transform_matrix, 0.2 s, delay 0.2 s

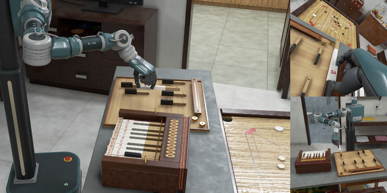R 508 -395 186, 1 3 -100, 93 -36 0, 23, tips 14 20 125, 21 74 126, 6 43 74, -10 40 66, -21 39 60. Base. Camera 311 -1855 960, 12 86 -49, 99 -12 2
matrix: 0.364 0.931 0.010 0.508 0.931 -0.364 0.032 -0.395 0.033 -0.002 -0.999 0.186; gripper: 0.023; thumb: 0.014 0.020 0.125; index: 0.021 0.074 0.126; middle: 0.006 0.043 0.074; ring: -0.010 0.040 0.066; little: -0.021 0.039 0.060
base: 0.000 0.000 0.000

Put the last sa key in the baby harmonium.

matrix: 0.404 0.915 0.007 0.456 0.913 -0.403 0.057 -0.481 0.055 -0.016 -0.998 0.188; gripper: 0.009; thumb: 0.016 0.033 0.123; index: 0.020 0.062 0.124; middle: 0.006 0.044 0.074
